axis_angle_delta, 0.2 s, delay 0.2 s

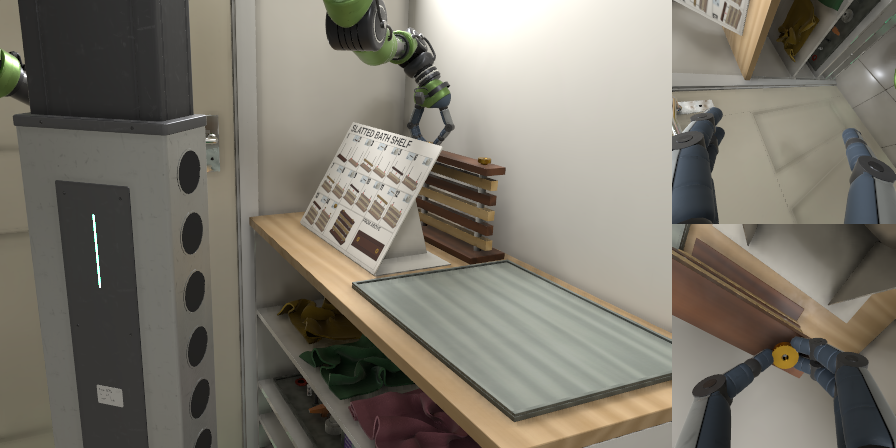R 656 -357 232, 1 1 -100, 18 98 1, 17, tips 0 -18 143, 12 16 145, -12 16 145. L 237 193 118, 75 -13 -64, -63 11 -77, 126, tips 0 75 145, 12 -74 147, -12 -74 147. Base. Camera -929 -583 475, 92 27 -28, 29 -96 2

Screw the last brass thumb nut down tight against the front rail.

right position: 0.0 0.0 0.0; rotation: -0.03 0.03 -1.00 13.1; gripper: 2.0; thumb: 0.0 -0.3 0.0; index: 0.0 0.2 0.0; middle: 0.0 0.2 0.0
left position: 0.0 0.0 0.0; thumb: 0.0 0.0 0.0; index: 0.0 0.0 0.0; middle: 0.0 0.0 0.0
base: 0.0 0.0 0.0
